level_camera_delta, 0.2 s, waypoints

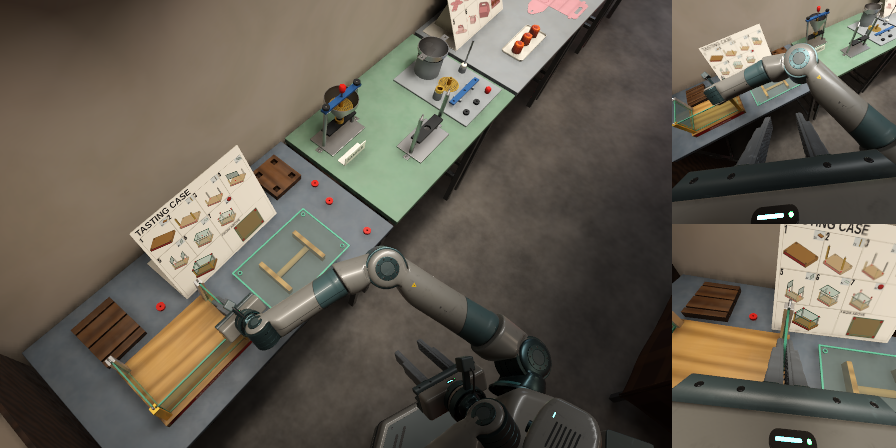R -260 1296 447, -58 64 50, 65 0 76, 4. L 221 983 237, -32 71 63, 89 0 45, 45. Base. Camera 1437, 5 87 48, 100 -6 0

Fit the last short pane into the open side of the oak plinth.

R500502500500500500525 L499500500500500500500 B500500500
